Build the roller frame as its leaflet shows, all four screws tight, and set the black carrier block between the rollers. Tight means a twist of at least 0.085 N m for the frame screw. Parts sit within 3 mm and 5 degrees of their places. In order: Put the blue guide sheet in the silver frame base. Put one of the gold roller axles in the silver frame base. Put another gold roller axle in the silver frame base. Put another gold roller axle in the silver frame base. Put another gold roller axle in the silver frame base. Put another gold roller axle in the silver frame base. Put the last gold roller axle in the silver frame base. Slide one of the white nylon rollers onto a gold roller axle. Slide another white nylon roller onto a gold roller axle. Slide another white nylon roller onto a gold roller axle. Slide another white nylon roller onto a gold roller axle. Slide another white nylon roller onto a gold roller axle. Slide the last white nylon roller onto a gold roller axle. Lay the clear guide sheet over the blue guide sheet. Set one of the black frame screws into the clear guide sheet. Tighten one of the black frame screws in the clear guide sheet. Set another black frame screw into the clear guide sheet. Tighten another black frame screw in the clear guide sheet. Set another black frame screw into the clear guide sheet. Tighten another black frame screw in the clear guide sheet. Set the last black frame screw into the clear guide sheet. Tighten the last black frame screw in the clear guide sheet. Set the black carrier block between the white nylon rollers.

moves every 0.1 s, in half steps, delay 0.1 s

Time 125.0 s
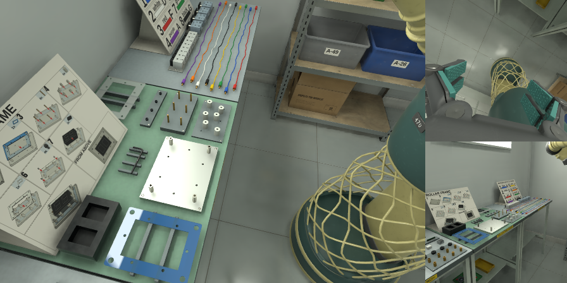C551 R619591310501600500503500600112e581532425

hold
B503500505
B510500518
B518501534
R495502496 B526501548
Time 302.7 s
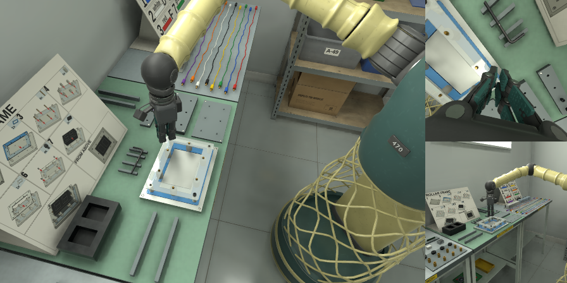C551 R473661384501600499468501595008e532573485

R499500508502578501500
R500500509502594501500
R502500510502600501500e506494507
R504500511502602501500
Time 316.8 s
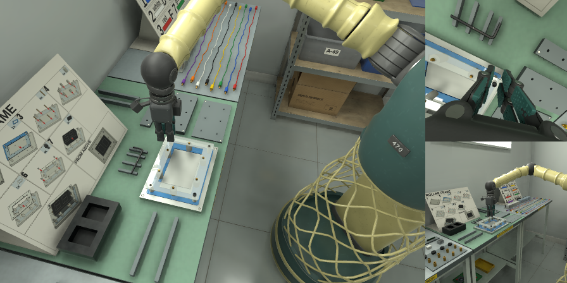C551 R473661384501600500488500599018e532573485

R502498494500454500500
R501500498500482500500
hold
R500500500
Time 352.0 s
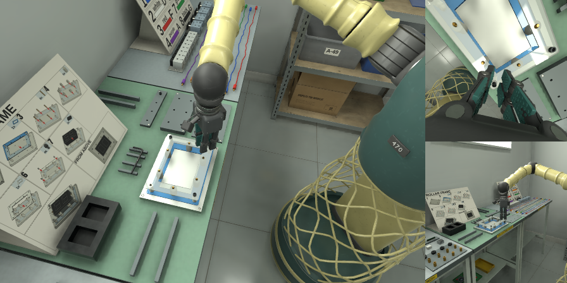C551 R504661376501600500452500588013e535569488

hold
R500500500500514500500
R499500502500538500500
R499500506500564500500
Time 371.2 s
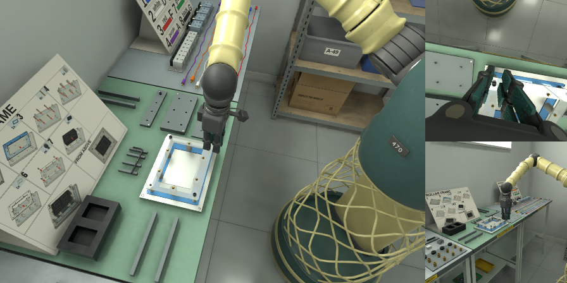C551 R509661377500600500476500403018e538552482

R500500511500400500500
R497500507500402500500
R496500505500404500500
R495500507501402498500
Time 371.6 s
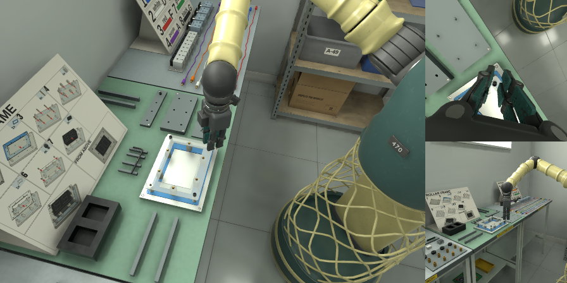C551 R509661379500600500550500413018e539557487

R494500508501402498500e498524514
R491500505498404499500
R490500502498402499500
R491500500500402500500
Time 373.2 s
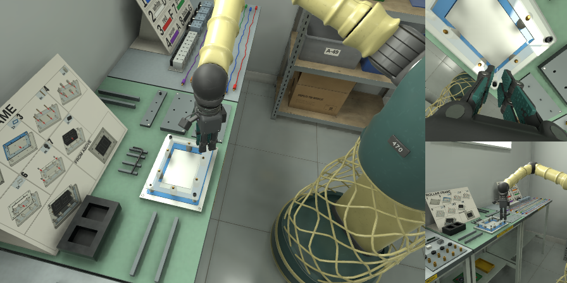C551 R504661376501600500458500591017e534569487

R501500498500480500500
hold
hold
R502500501500516500500
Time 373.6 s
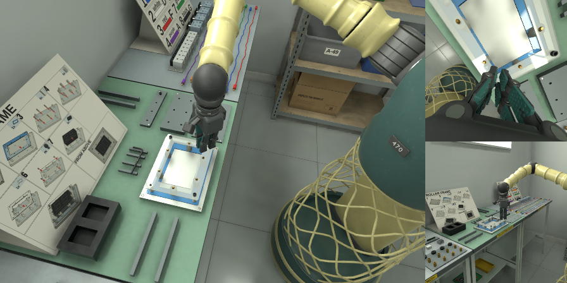C551 R504661376501600500450500587008e534569487

R500500504500542500500
R499500506500568500500e505500509
R500500509500588500500
R502500510500598500500
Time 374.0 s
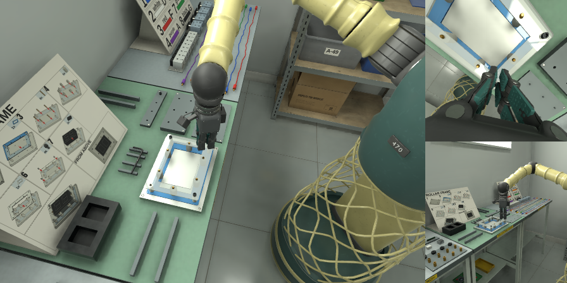C551 R503661378501600500496500600008e535569488

R505500509500600500500
R505500509502600501500
R508500508503600499500e505492504
R508500506501600498500e505494504
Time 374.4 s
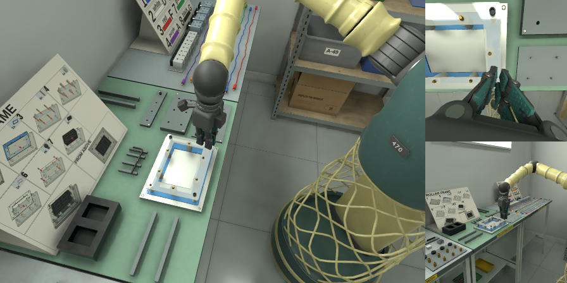C551 R504661380501600500567500574008e537567490

R509500504500600500500e506490502
R510500502500602500500e504488500
R511500500501598498500e503486497
R512500498501596498500e503484497
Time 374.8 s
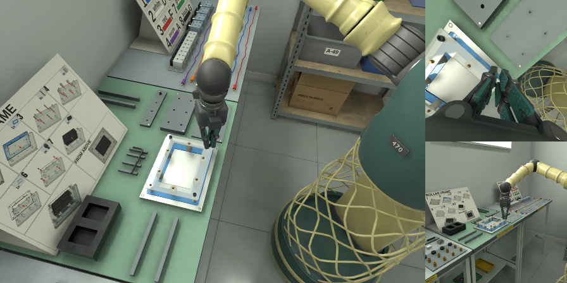C551 R506661381501600500600499507008e538564490

R511500496500596500500e502490496
R509500495500596500500
R509500493500596500500
R508500492500596500500
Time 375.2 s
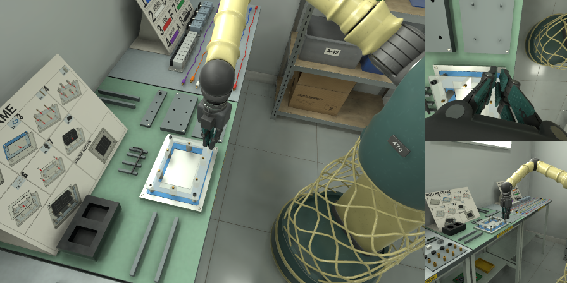C551 R508661380500600500578500438008e539561489

R507500490501596498500
R505500489501598498500
R503500488500598500500
R500500489500588500500e498488488
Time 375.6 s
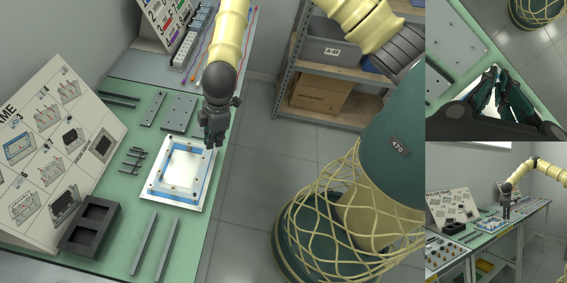C551 R509661378501600500515500401008e538556485

R500500491500572500500
R500500496500544500500
R499500497499516502500
hold
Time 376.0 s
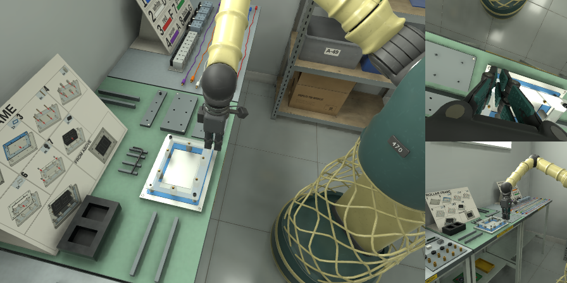C551 R509661377501600500479500402008e538554483

R500500500500500500500
hold
R499500497500512500500
R499500497500526500500
R500500496500534500500
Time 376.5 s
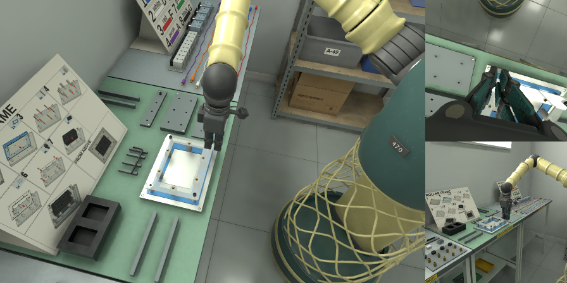C551 R509661377501600500473500404008e538554483

R500500496502536501500
R499500497502536501500
R499500497500538500500
R499500497500538500500
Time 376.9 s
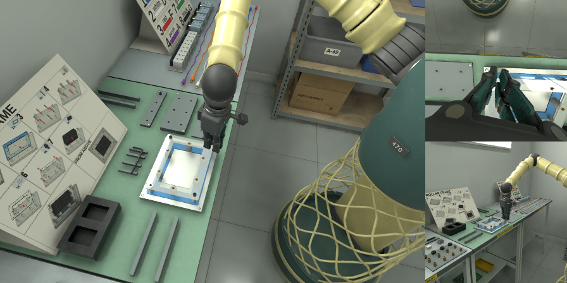C551 R509661376501600500448501415008e538551481

R499500497500536500500
R500500500500494500500
hold
hold
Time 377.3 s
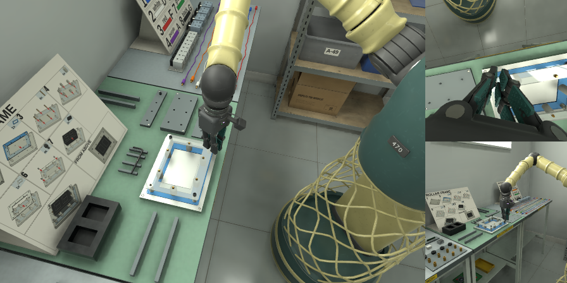C551 R509661376501600500440500420008e538551480

hold
hold
R498500499500514500500
R499500497500530500500
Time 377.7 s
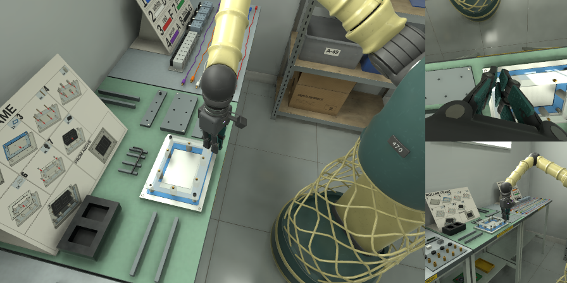C551 R509661376501600500437500422008e538550480

R497500497502536501500
R497500497502538501500
R496500498500538500500
R498500499500534500500
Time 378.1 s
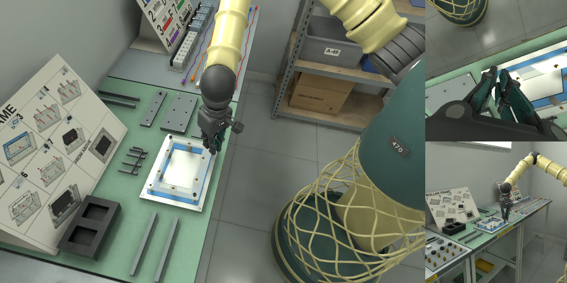C551 R508661375501600500418501442008e538548478

R498500499500522500500
hold
hold
R498500499500516500500
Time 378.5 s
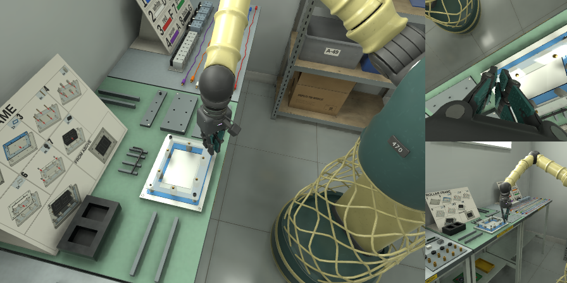C551 R508661375501600500413501450008e538547477

R498500499500530500500e499498497
R498500499500522500500
hold
hold
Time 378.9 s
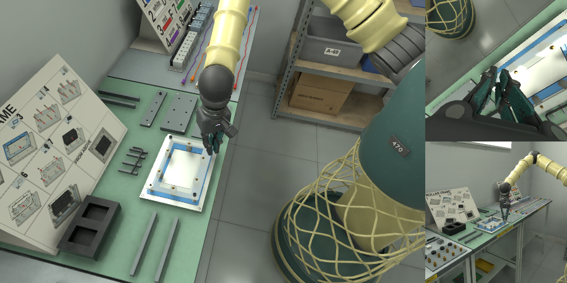C551 R507661375501600500407501463008e538547477

R501500498502502501514
R501500498502502501512
R500500500500500500500
R500498500
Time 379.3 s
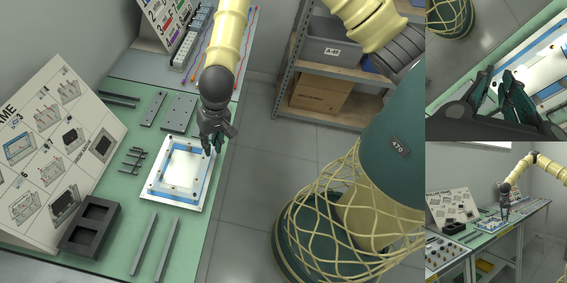C551 R507661375501600500407501464020e538547477

hold
hold
hold
R499486502
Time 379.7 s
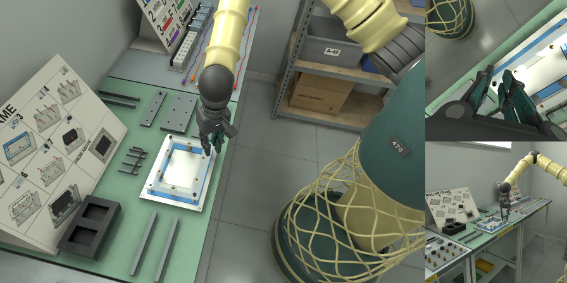C551 R507661375501600500407501464020e538547477

R496474509500496500500
R485476530500476500500
R471486551500452500500
R467494560500430500500
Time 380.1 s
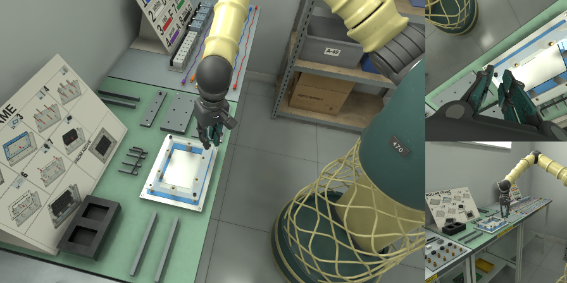C551 R504656381501600500415501447020e542548484

R470498559500418500500e517556566
R471498557500414500500e517562566
R468500558500414500500
R466500557499414502500
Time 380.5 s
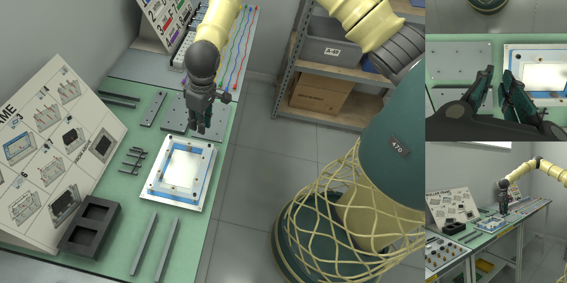C551 R497656395501600499465500406020e546560498

R469500556500416500500
R468500558502416501500
R466500559502416501500
R462500558500416500500
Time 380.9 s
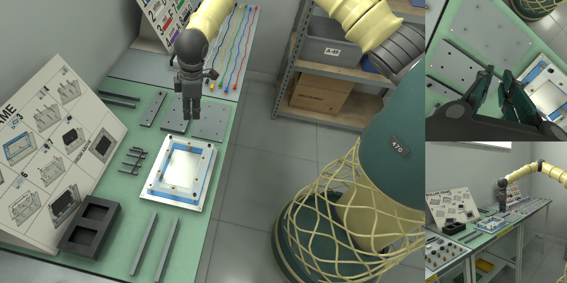C551 R489656408501600500529499404020e550566507

R463498556500416500500
R461498555499416502500
R459498554501416503500
R459500554502416501500e508526517
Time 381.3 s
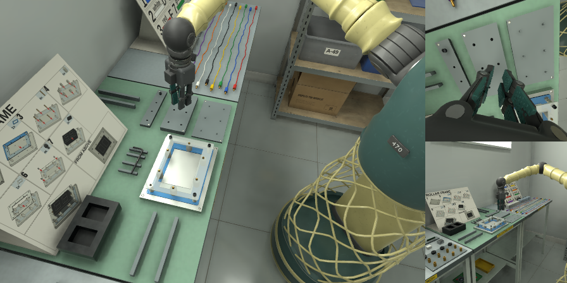C551 R480656421501600499581499441020e554571512

R457500553500414500500
R457500553500416500500
R457498549502416501500
R458498547501414503500
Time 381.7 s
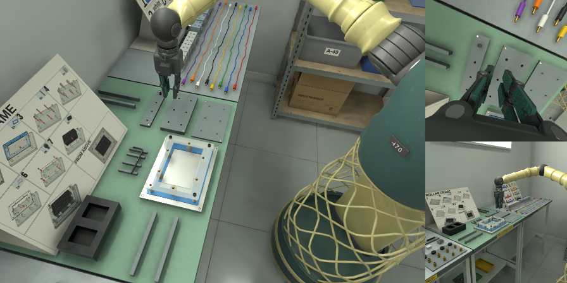C551 R471656433501600500600499502020e555576515

R458498547499414502500
R460502548500416500500
R462508542502414501500
R468524528502410501500
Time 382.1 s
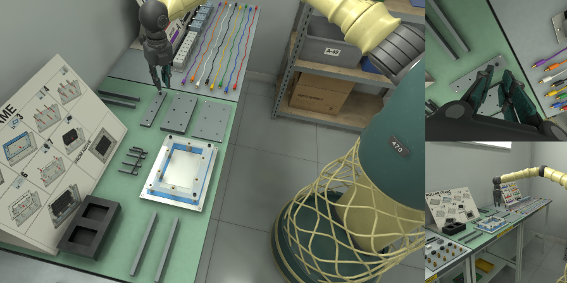C551 R462657443501600499583499556020e556577516

R477538514499408502500
R488540503499418502500
R496530498500436500500
R500514496502464501500
